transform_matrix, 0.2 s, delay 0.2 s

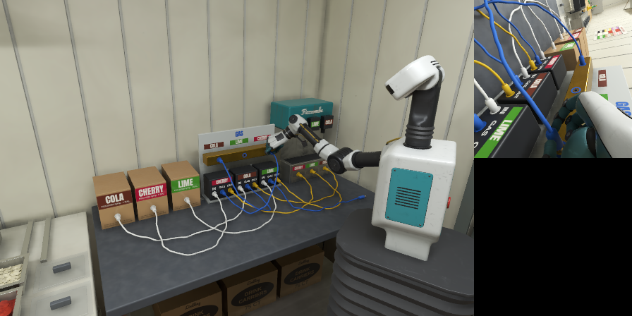R 685 -429 206, 52 -24 -82, 42 91 0, 4, tips 19 33 107, 19 59 108, 7 45 63, -10 43 55, -22 42 51. Base. Camera -40 924 753, 53 -77 -35, -82 -57 0
matrix: -0.743 0.418 0.523 0.685 0.340 0.908 -0.244 -0.429 -0.577 -0.004 -0.817 0.206; gripper: 0.004; thumb: 0.019 0.033 0.107; index: 0.019 0.059 0.108; middle: 0.007 0.045 0.063; ring: -0.010 0.043 0.055; little: -0.022 0.042 0.051
base: 0.000 0.000 0.000

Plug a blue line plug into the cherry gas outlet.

matrix: -0.742 0.418 0.524 0.694 0.339 0.908 -0.245 -0.432 -0.578 -0.004 -0.816 0.207; gripper: 0.000; thumb: 0.019 0.046 0.099; index: 0.021 0.046 0.100
